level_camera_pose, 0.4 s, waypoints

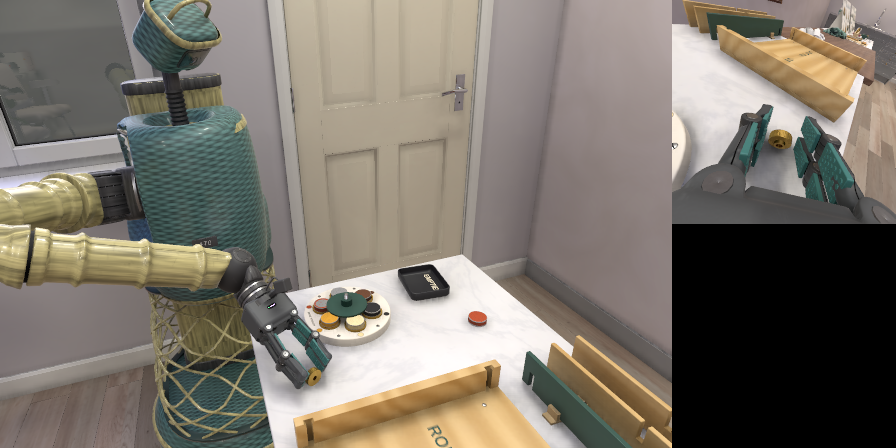R -77 539 577, 61 48 -63, -72 0 -70, 40. Camera 574, -2 43 90, 100 6 0
R481635394561548437428500430040

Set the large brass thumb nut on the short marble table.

R483633392540582458428500430040
